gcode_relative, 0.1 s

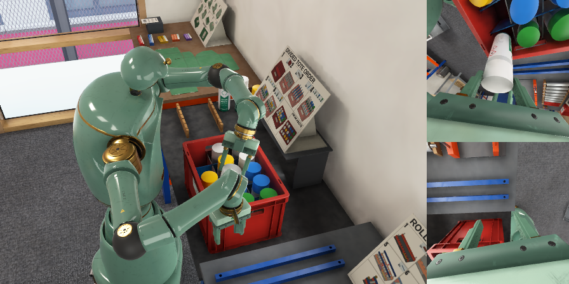R 418 -406 301, 0 -1 -100, -88 -48 0, 68. L 426 -196 365, -26 -44 -86, 95 -29 -14, 63. Base. Camera 387 -1129 1264, -2 77 -64, 100 3 1

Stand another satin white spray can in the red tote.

T2 G91 G1 X-3.3 Y-1.8 Z-15.0 A0.4 B-0.8 C-0.2 S53.4
